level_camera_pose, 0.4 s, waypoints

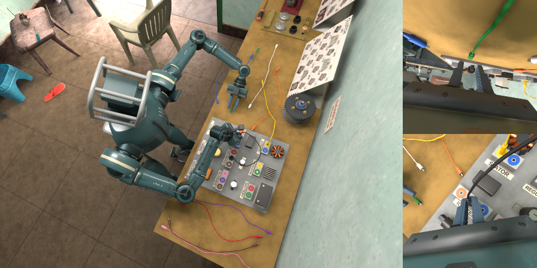R 92 1161 438, 51 82 25, 44 0 -90, 10. L 65 1194 621, -34 57 -75, 91 -1 -41, 27. Base. Camera 1231, -8 93 36, 100 9 0
R523790360551582525544500410010 L516799405466557425591499459027 B500500500

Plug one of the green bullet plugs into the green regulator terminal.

R523790360551582525543501410000 L516800405466557425591498458027 B499501500
